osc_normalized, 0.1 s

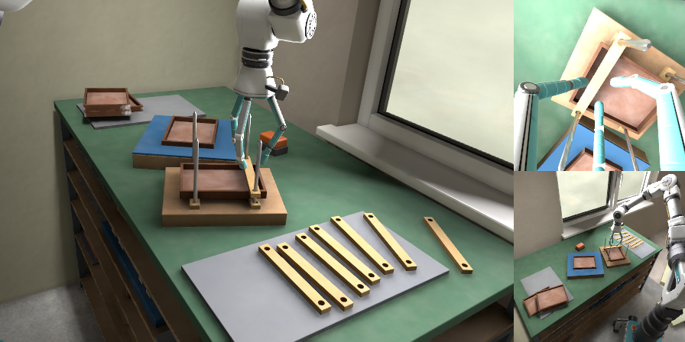R 426 -494 901, 1 0 -100, -50 86 0, 40, tips 0 -26 200, 22 13 199, -23 13 199. Base. Camera -366 -798 1290, 85 30 -44, 37 -92 8

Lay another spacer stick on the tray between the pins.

[-0.008, -0.006, 0.146, 0.000, 0.000, 0.000, 0.54, 0.000, 0.000, 0.000, 0.000, 0.000, 0.000, 0.000, 0.000, 0.000, 0.000, 0.000, 0.000]
